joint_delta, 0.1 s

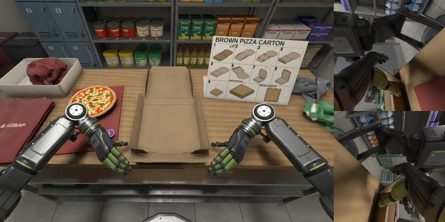R joints 26 43 -30 92 112 -105 -146, 342 -175 43, 6 73 -69, -97 21 14, 96, tips 15 -12 123, 21 106 124, 4 106 125, -13 107 121, -28 105 102. L joints 27 41 -32 92 111 -104 -144, 345 152 45, 5 -73 -68, 97 20 -14, 96, tips 15 12 123, 21 -106 124, 4 -106 125, -12 -107 122, -28 -104 102. Torso joints 431. Base. Head 0 49. Camera 100 0 577, 66 0 -75, 0 -100 0

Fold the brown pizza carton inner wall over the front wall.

R529498445500503528513500t500500500i500500501m500500499r500500500l500500500 L528497448500500528516500t500499500i500500500m500500501r499500500l500500500 B500500500 E501499
